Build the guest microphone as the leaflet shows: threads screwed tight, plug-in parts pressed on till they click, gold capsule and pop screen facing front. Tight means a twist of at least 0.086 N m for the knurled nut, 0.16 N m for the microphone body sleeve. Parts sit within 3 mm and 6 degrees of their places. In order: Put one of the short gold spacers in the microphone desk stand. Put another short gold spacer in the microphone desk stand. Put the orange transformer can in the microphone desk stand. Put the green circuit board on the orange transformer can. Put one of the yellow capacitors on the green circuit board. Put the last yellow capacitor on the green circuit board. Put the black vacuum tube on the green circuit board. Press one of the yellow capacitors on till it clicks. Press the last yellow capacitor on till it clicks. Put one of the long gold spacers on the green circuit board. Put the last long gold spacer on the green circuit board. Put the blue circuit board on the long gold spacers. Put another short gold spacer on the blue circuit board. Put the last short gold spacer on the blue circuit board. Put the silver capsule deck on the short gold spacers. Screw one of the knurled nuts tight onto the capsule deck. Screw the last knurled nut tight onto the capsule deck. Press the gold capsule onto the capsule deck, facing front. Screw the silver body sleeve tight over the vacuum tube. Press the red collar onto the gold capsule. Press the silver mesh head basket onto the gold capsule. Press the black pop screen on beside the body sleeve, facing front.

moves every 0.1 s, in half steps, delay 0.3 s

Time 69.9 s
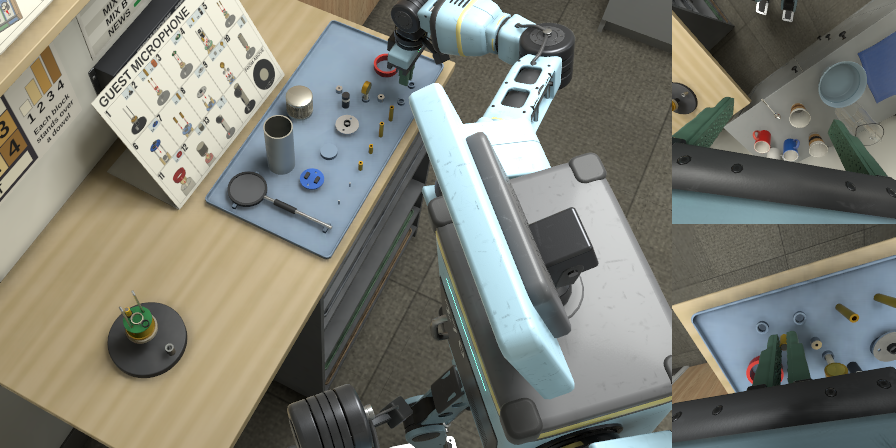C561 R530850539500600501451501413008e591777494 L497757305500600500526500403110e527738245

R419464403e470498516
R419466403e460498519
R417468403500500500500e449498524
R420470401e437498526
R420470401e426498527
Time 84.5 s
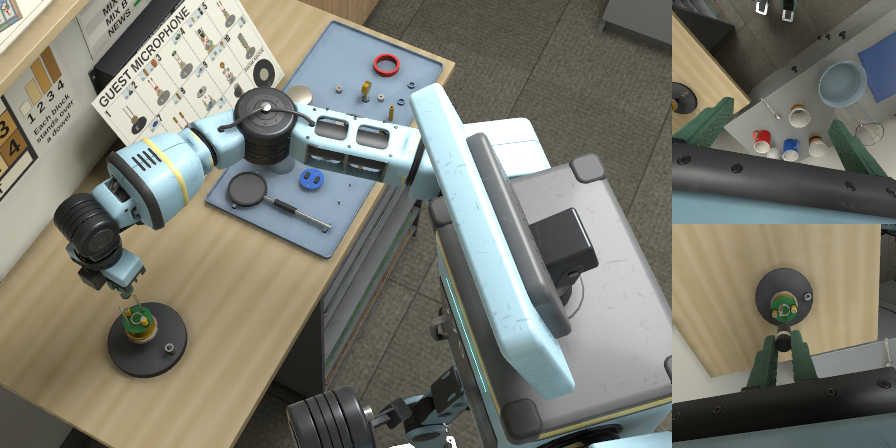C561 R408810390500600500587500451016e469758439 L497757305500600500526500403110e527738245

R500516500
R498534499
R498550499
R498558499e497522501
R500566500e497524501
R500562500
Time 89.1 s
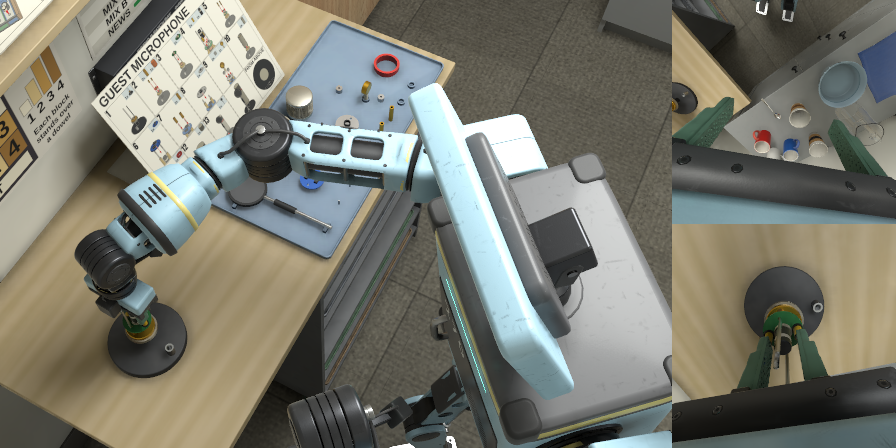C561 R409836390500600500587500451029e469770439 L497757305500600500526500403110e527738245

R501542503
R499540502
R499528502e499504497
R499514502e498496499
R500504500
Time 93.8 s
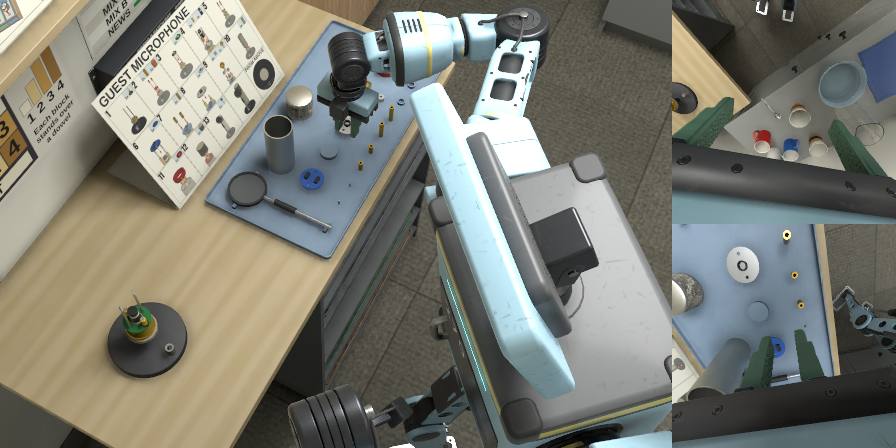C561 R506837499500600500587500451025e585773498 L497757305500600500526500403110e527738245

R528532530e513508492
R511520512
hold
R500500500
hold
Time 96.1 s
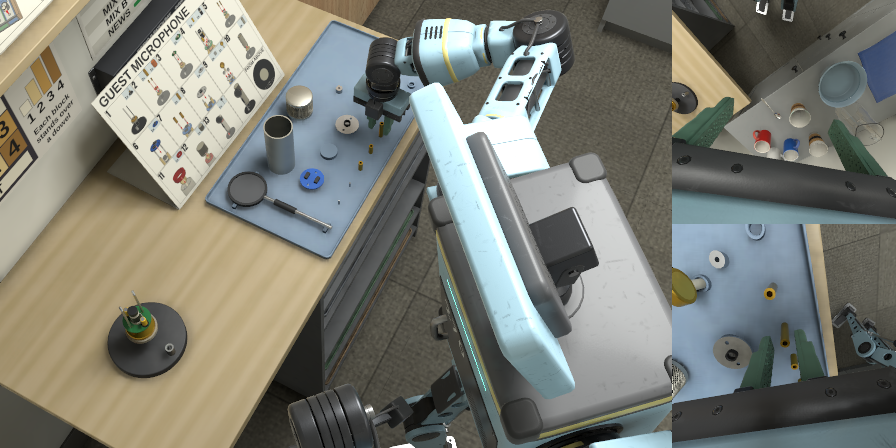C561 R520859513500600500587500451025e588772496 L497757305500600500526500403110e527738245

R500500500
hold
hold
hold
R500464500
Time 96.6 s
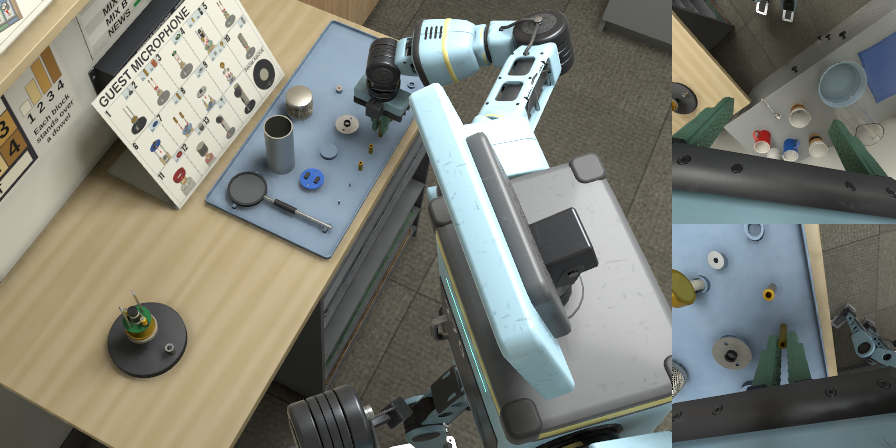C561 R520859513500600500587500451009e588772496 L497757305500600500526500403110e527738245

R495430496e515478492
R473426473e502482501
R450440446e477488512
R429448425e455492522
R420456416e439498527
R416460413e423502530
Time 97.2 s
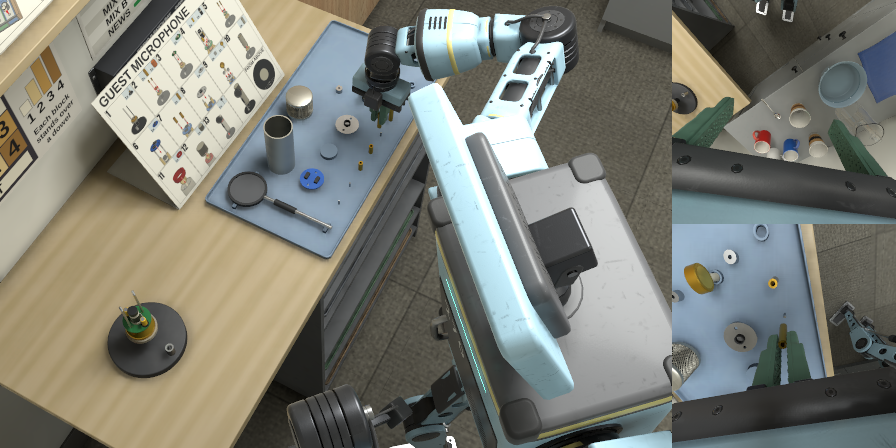C561 R516846509500600500587500451009e588768497 L497757305500600500526500403110e527738245

R418462413e415504530
R419464412e404504526
R417466411e393504521
R415466410e384500514
R415468410e377502503
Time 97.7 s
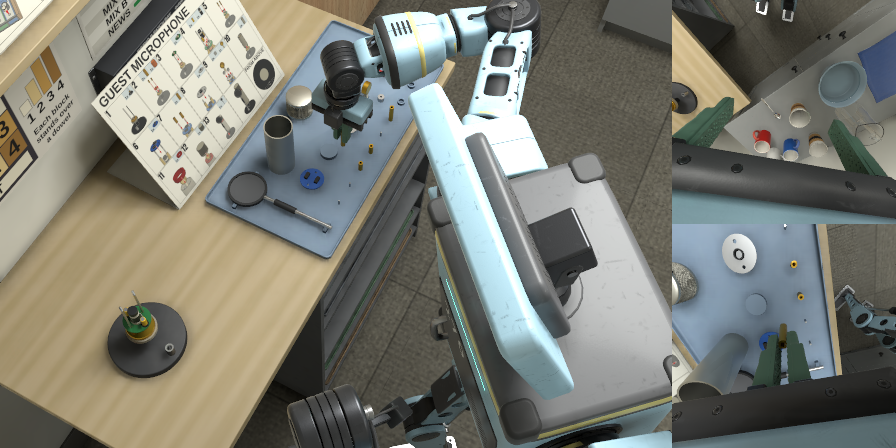C561 R495834486500600500587500451009e567768504 L497757305500600500526500403110e527738245

R415468410
R416468408
R415466410499500502500
R419470412
R418470409
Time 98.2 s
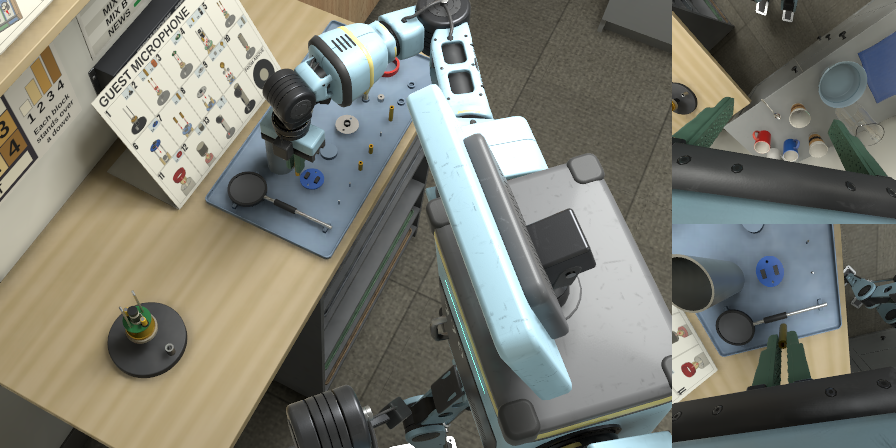C561 R473826461501600500587499452009e533768504 L496757305501600500526500403110e526738245

R417470411e390482444
R417472411e396478436
R418470409
R419476410
R415472410501500503500
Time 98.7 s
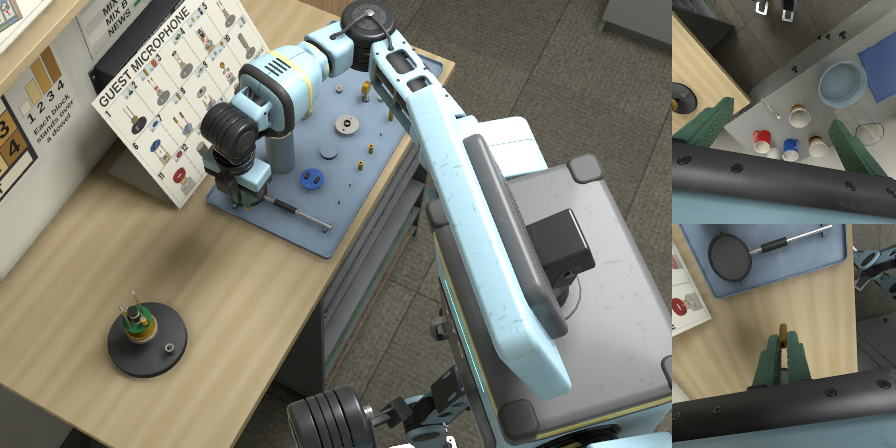C561 R451817436501600500587499451009e502764490 L497757305500600500526500403110e527737245

R415474410
R418476409e431482401
R418480409e438480392
R417482411
R421488418
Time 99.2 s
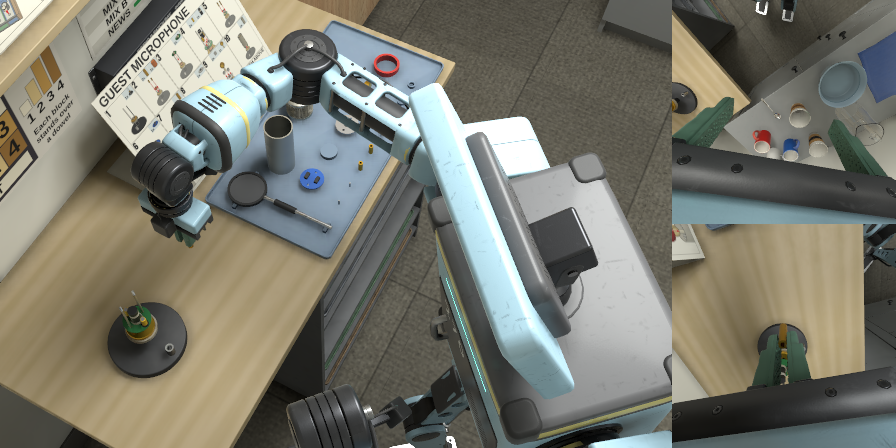C561 R429810411501600500587499451009e479760465 L496757305500600500526500403110e527738245

R432496428
R451508449
R468516469
R485514489
hold
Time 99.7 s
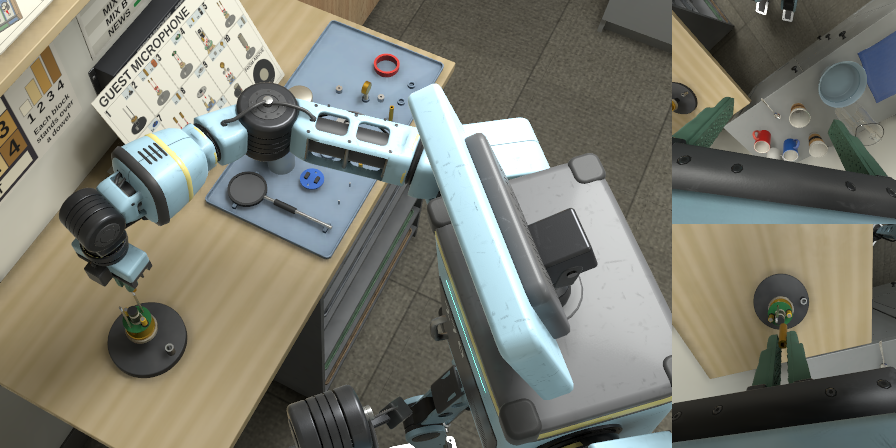C561 R409807388501600500587499451009e468759435 L496757304500600500526500403110e527738245

hold
hold
R497502501
R496504501
R497510501
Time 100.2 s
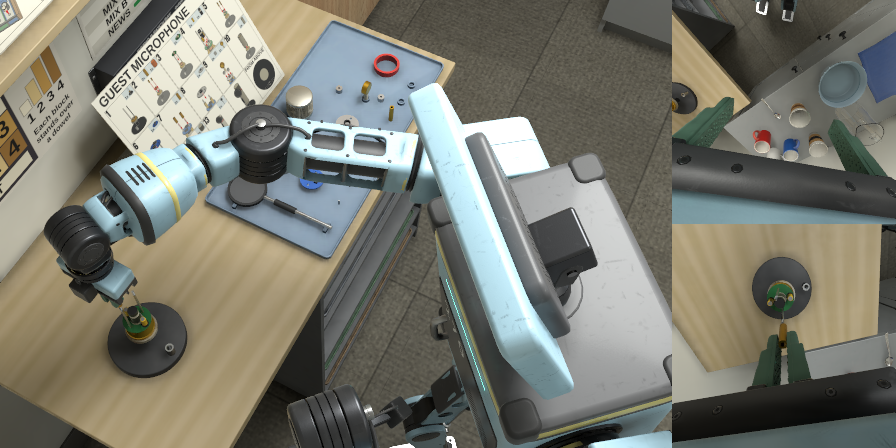C561 R406809385500600500587500451009e468760432 L497757305500600500526500403110e527738245

R499514502
R500516500
R500516500
R500528500
R500544500
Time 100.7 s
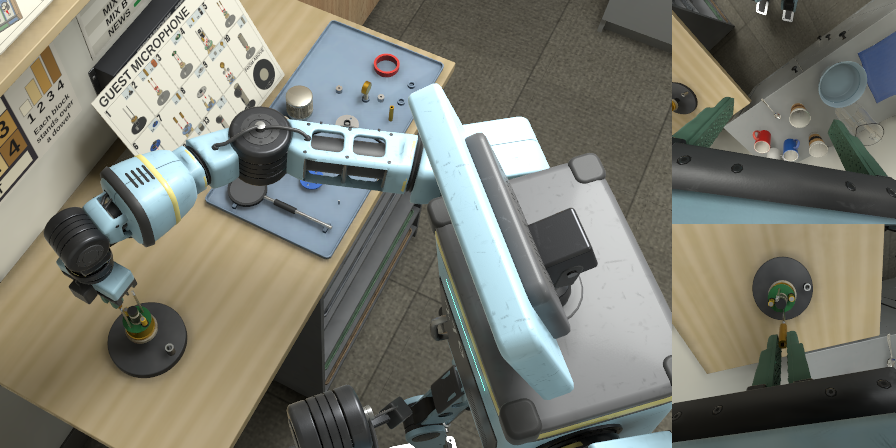C561 R406812386500600500587500451009e468761432 L497757305500600500526500403110e527738245

R500560500e499522502
R500562500
R500562500
R500556500
R500542500
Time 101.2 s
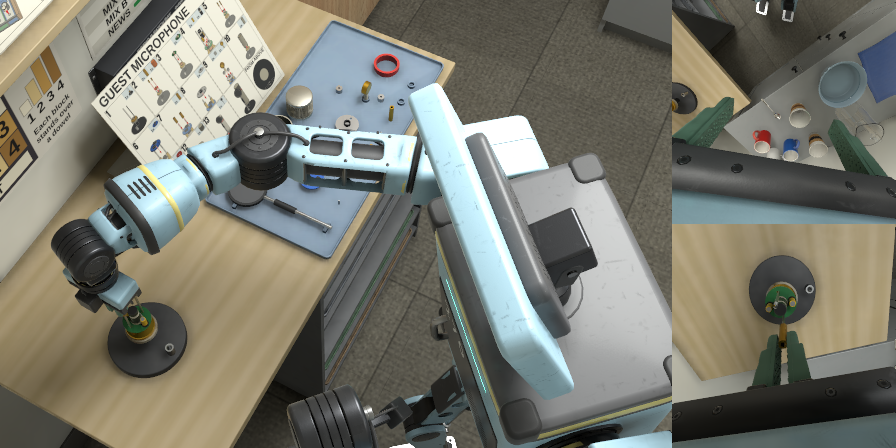C561 R406823385500600500587500451009e467766432 L496757305500600500526500403110e527738245

R499524502
R500510500
hold
hold
hold
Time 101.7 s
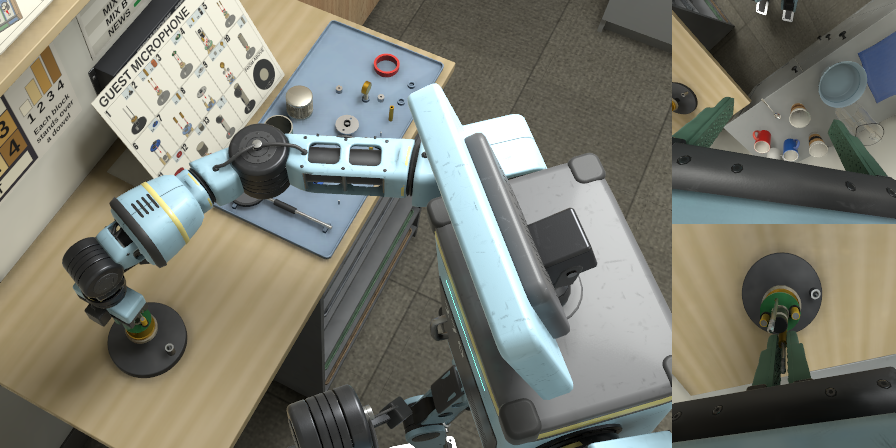C561 R406834385500600500587500451009e468771432 L497757305500600500526500403110e527738245

R500500500500500500510
R500500500500500500508
hold
hold
hold
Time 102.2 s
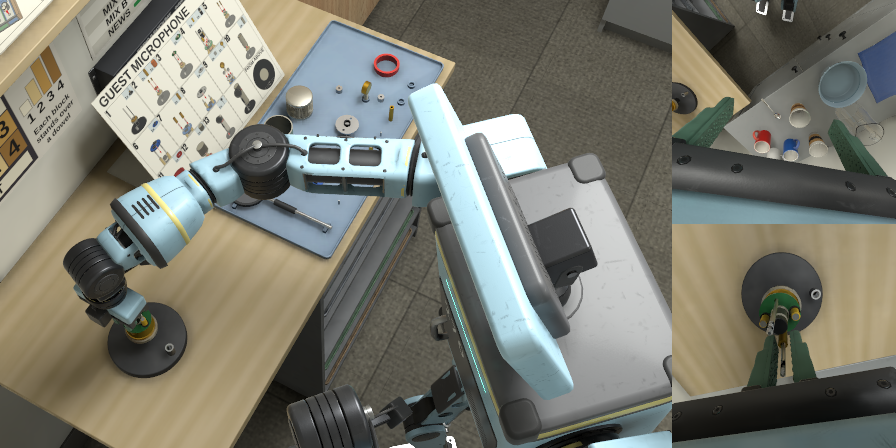C561 R406834385500600500587500451017e468771432 L497757305500600500526500403110e527738245

hold
R500464500
R500426500
R500396500
R507398504e504446508
R530434532e512460554
R557480566
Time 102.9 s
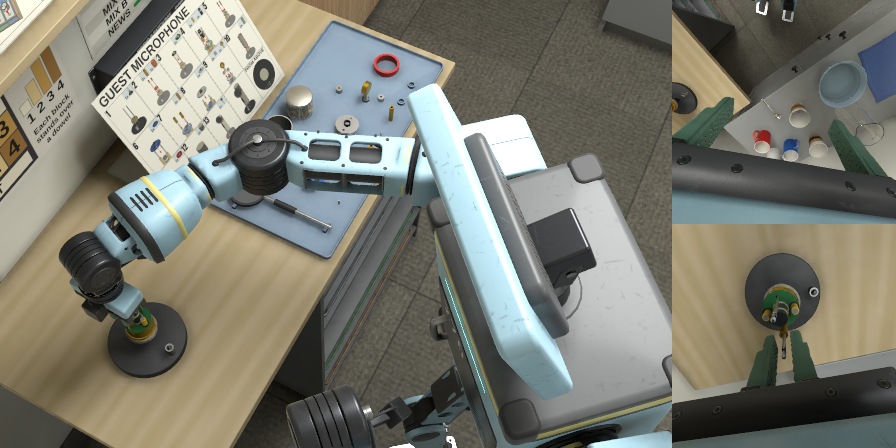C561 R406823386500600500587500451017e467765433 L497757305500600500526500403110e527738245

R575508589
R581514595
R583518595
R584520594e568508611
R584520592e574506603
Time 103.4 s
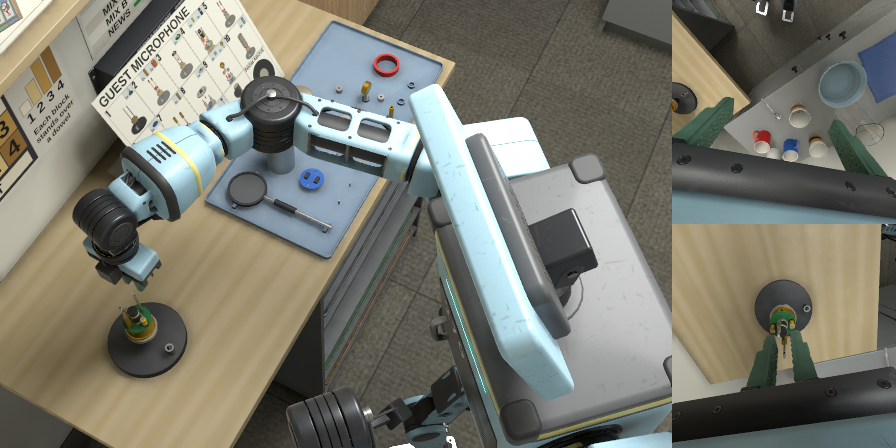C561 R418813400500600500587501452017e475761458 L496757305500600500526500403110e527738245

R584520594499500497509e581510595
R583520595e588512586
R584520594
R586522594
R584522594
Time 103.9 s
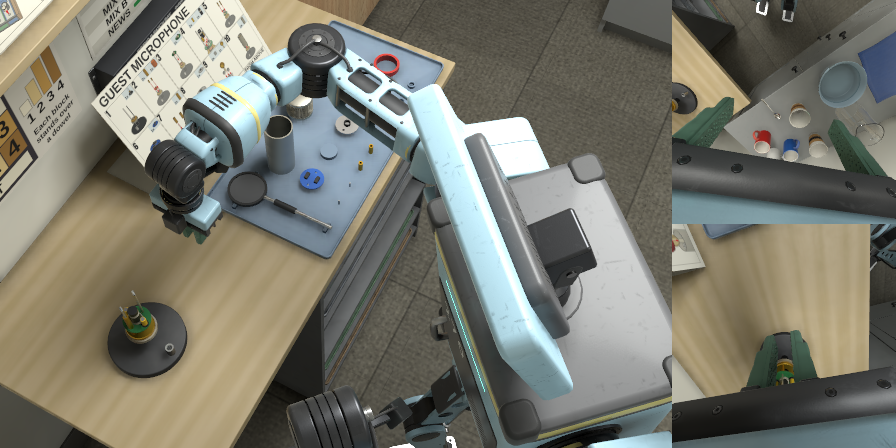C561 R440817426500600500587500451025e496764485 L497757305500600500526500403110e527738245

R582520593
R582520593
R584520592
R584520592e622510524
R582520591e624510514
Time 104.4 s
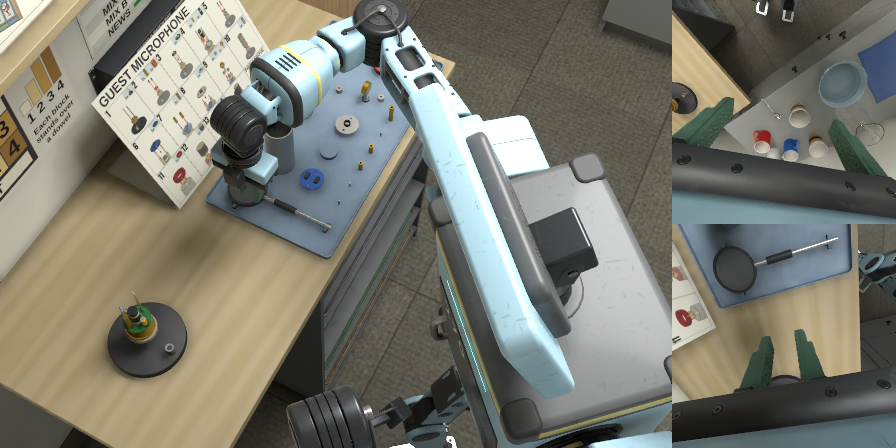C561 R462823451500600500587500451026e525767502 L496757305500600500526500403110e527738245

R581522590e622508505
R580520592e619502496
R582524593e611500487
R584524592e605498479
R582524591e598498474
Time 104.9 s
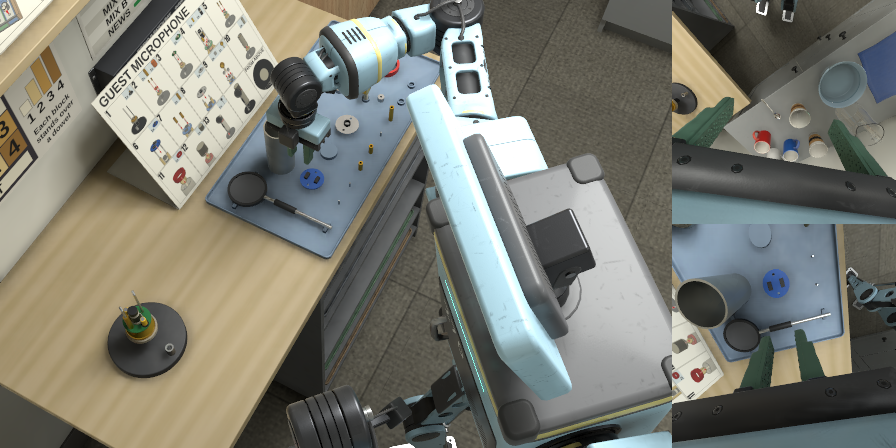C561 R484828476499600500587500452026e559769505 L497757305500600500526500403110e527738245

R582526591500500500500e584498472
R582528591e574500471
R581530588e559502472
R577532587e550504474
R572534579e536506480
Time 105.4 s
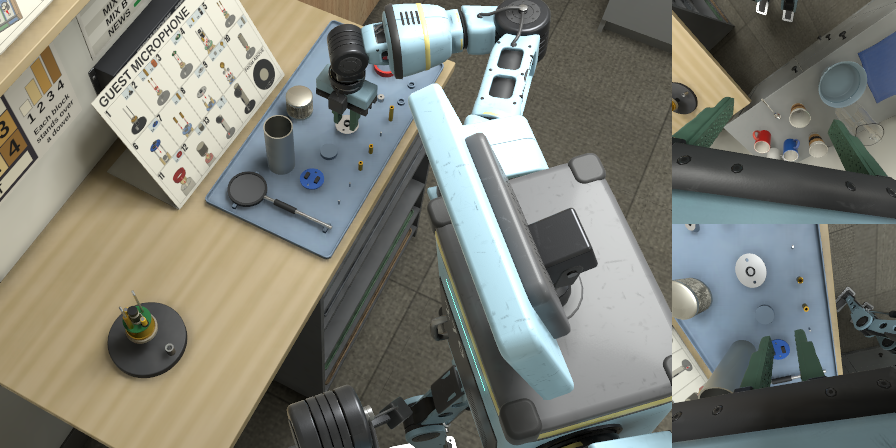C561 R505835502500600500587500451026e584768498 L497757305500600500526500403110e527738245

R561534567500500500500e524508484
R542532547e513510492
R525530529
R510518514
hold
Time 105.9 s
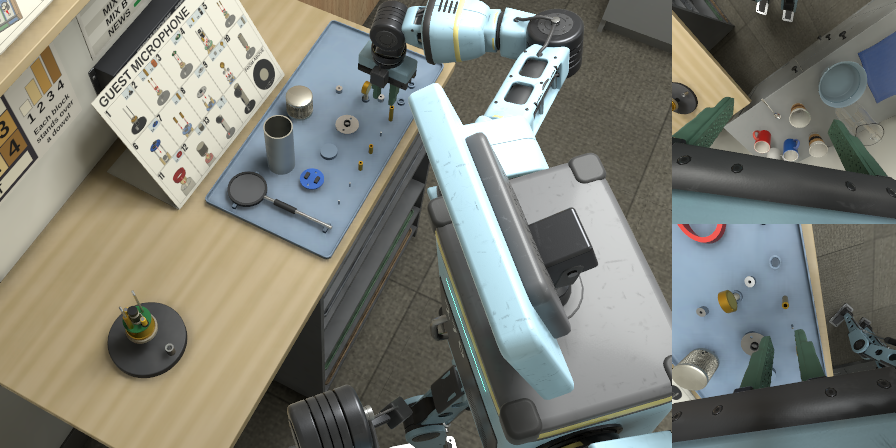C561 R524844523500600499587500451026e593770493 L497757305500600500526500403110e527738244

hold
hold
R499518497
R499538497
R499546497e487502508
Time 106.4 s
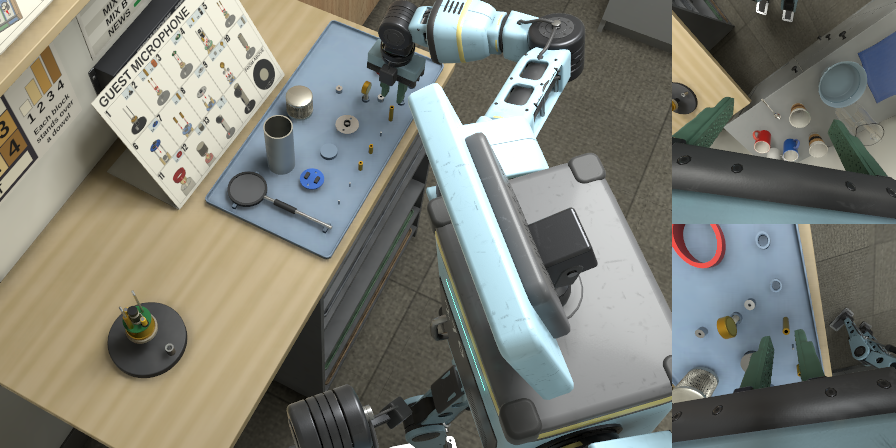C561 R526847526500600500587500451026e594771493 L497757305500600500526500403110e527738245

R500542500e484490510
R500532500
R500522500
R500510500
hold
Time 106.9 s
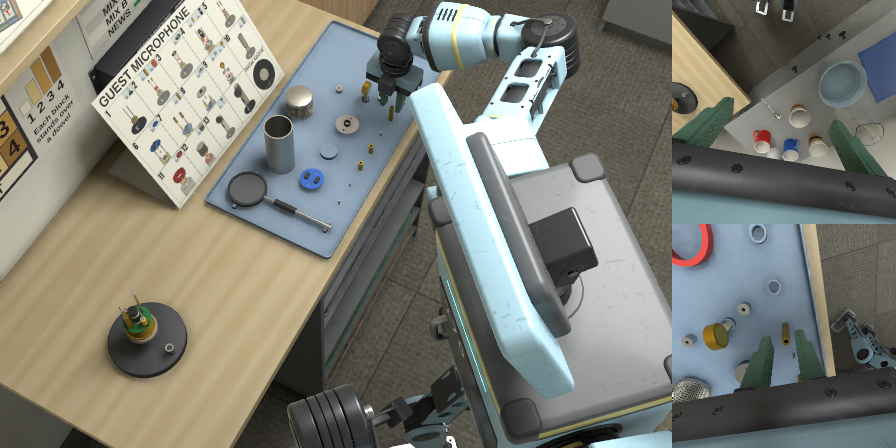C561 R526857526500600500587500451026e590771495 L496757305500600500526500403110e527738245

hold
R500500500501500498474
hold
hold
hold
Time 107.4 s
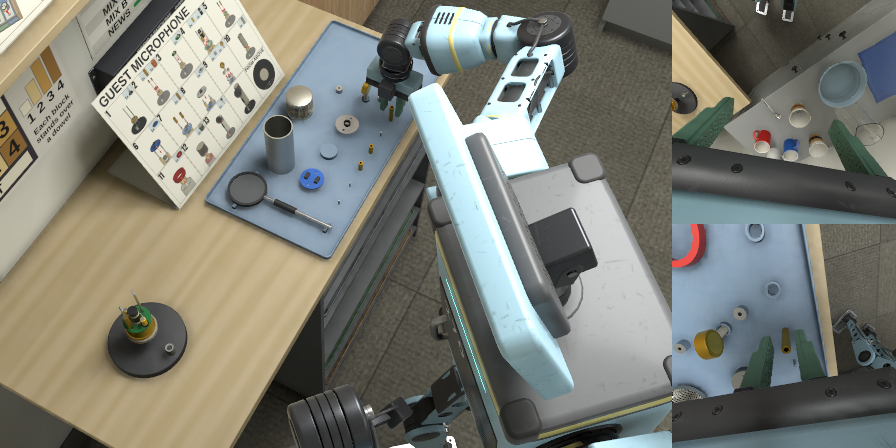C561 R526859526500600500587500451024e590772495 L497757305500600500526500403110e527738245

hold
hold
R498464499
R495432496
R473426473e508474496
R448438444e492484504
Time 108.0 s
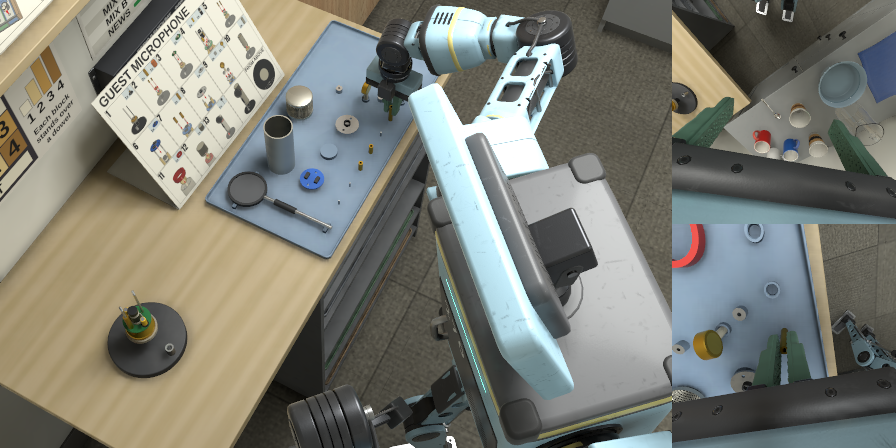C561 R526856526501600500587499451009e590770495 L497757305500600500526500403110e527738245

R429450425500500500500e474486515
R418456413e460490521
R417460411e448496526
R416464408e435500528
R418464409e426502527
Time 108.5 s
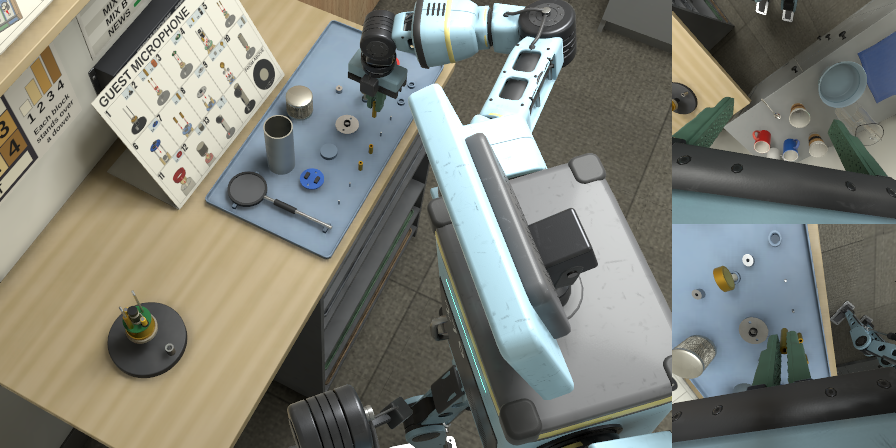C561 R512840510500600501587500451009e586765497 L497757305500600500526500403110e527738245

R416466408e412504527
R416466408e402506524
R416468408e396506518
R416468408e388506511
R414468406e376506501
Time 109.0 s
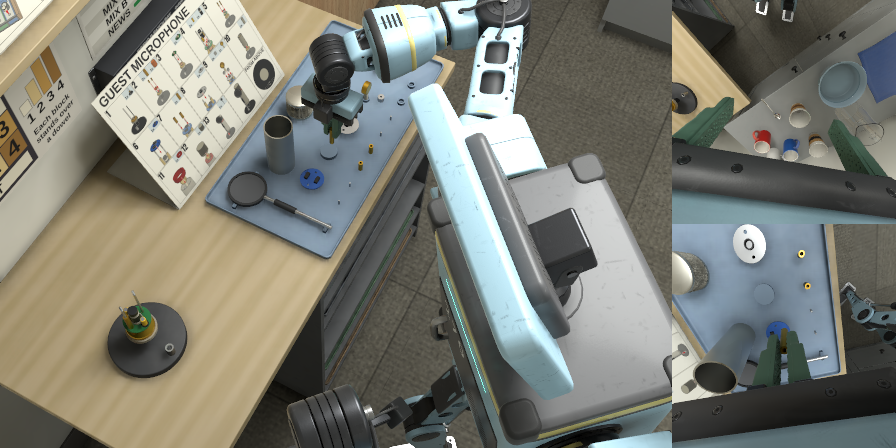C561 R490830484501600500587500451009e564766504 L497757305500600500526500403110e527738245

R414466408499500502500
R418472409
R416470408
R414470406
R416470408
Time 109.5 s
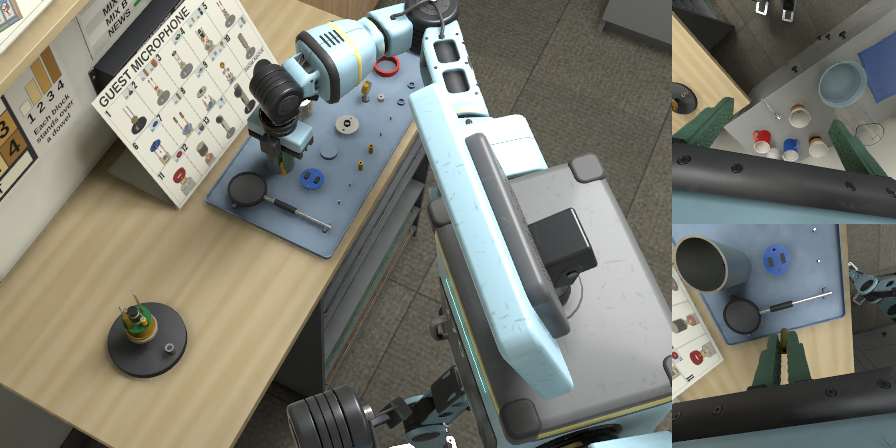C561 R468821459500600500587500451009e532767503 L496757305500600500526500403110e527738245

R416472408e387490439
R414472406
R416472406501500503500
R418476407
R416476408
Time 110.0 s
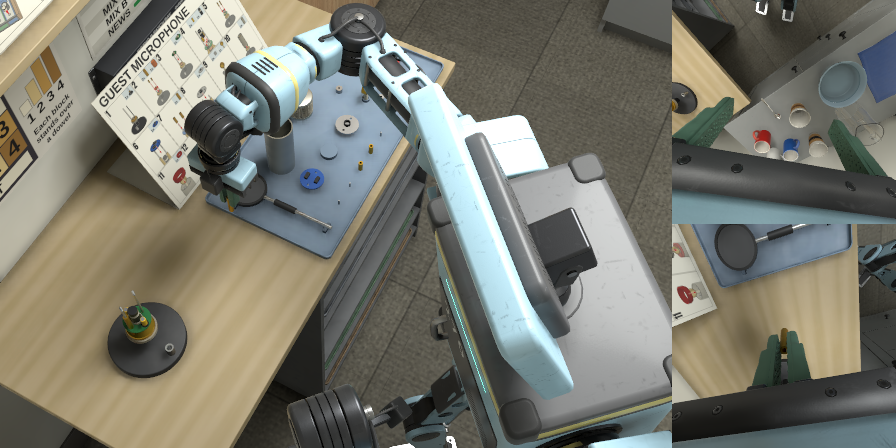C561 R445813433501600500587499451009e500765488 L497757305500600500526500403110e527738245

R416478408e422484400
R416482408e432482395
R422488415e443486396
R431496426
R450508446
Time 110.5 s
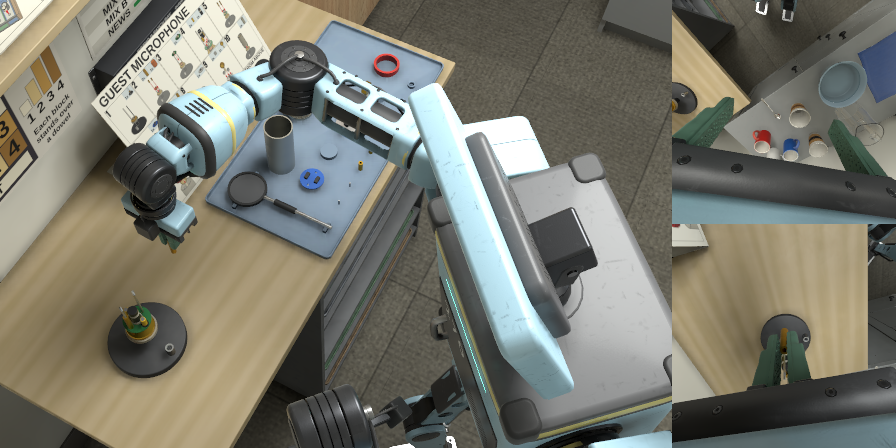C561 R423807408501600500587499451009e477762462 L497757305500600500526500403110e527738245

R468514469
R485512489
R494506498
hold
hold
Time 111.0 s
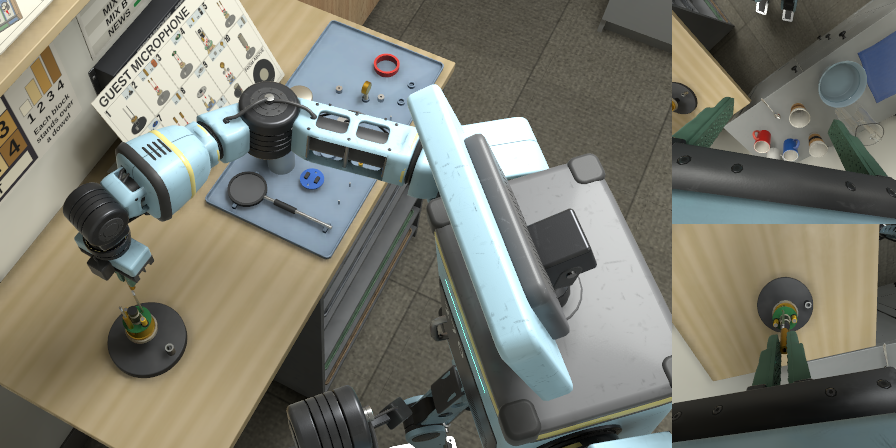C561 R411809394500600500587500451009e470761444 L497757305500600500526500403110e527738245

R500506500
R499514502
R499518502
R499518502
R500528500
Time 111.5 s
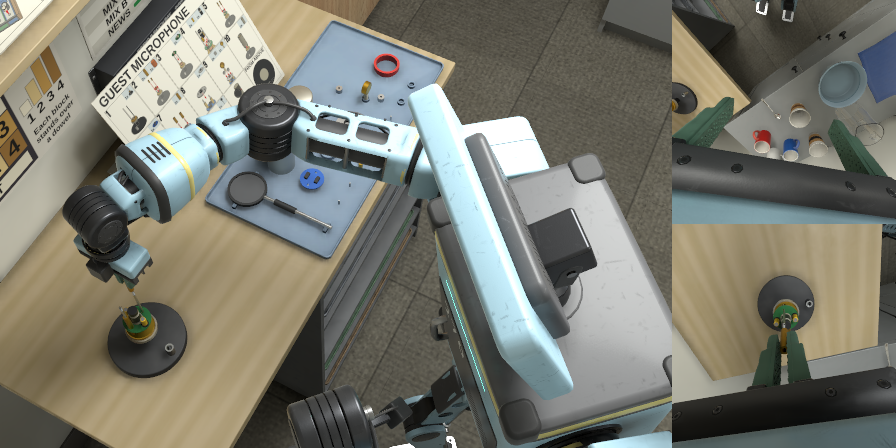C561 R411811394500600500587500451009e470762445 L497757305500600500526500403110e527738245

R500542500
R500556500
R500562500
R500564500
R500560500e501520498
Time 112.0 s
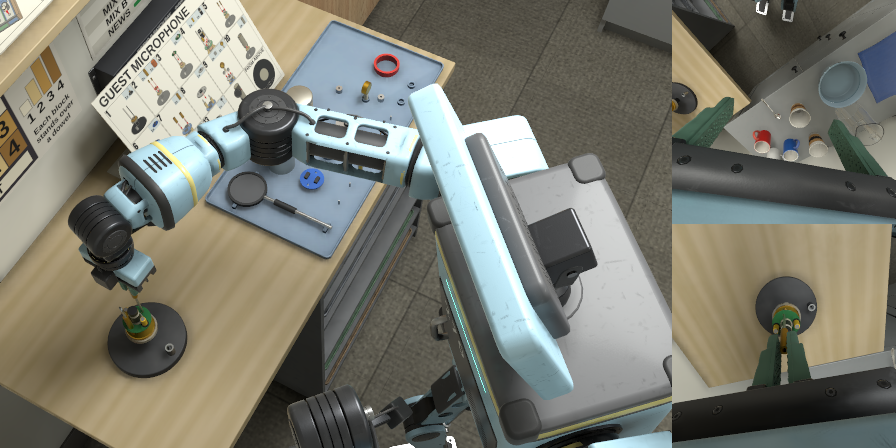C561 R411820394500600500587500451009e470767445 L497757305500600500526500403110e527738245

R500542500
R500526500
hold
hold
hold
